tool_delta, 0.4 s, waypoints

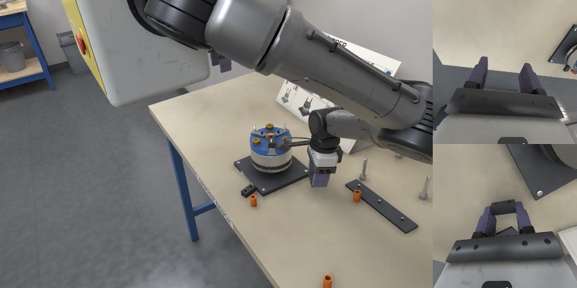R 203 648 723, -9 100 1, 0 -1 100, 39. L -36 470 1131, 0 100 0, 41 0 -91, 60. Base. Camera 698, -7 58 82, 99 11 0

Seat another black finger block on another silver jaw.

R509486501497446479490 L500500500 B500500500
